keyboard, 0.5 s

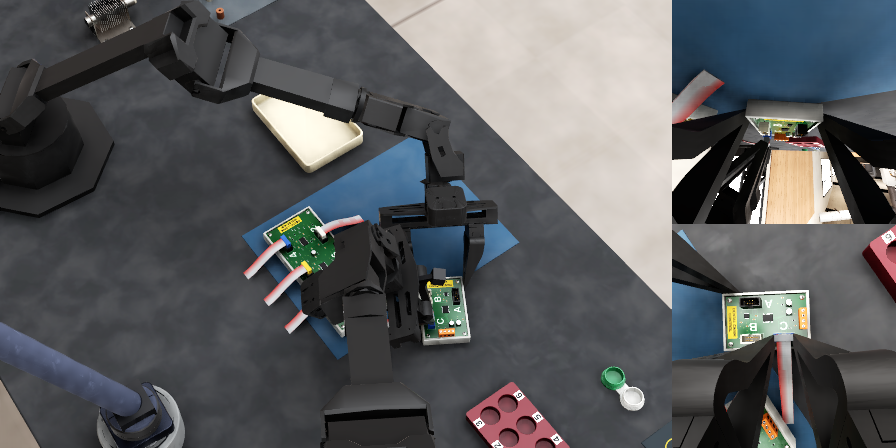R 75 1255 670, 40 92 5, 8 2 -100, 16. L 99 1274 726, 4 71 -71, 100 1 7, 59. Camera 1293, -2 84 54, 100 3 0

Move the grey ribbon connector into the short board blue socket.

R> f4 x10 L> x10
